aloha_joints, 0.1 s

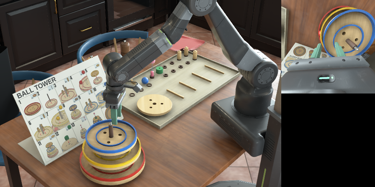R joints -83 47 75 3 56 -149, 182 554 165, -5 3 -100, -77 64 5, 45. Torso joints 478. Base. Camera -1066 1063 1152, 75 -37 -55, -44 -90 -1
[-1.448, 0.824, 1.312, 0.060, 0.981, -2.605, 0.41, 0.478, 0.000, 0.000, 0.000]

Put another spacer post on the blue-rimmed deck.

[-1.396, 0.770, 1.380, 0.059, 0.967, -2.566, 0.41, 0.478, 0.000, 0.000, 0.000]
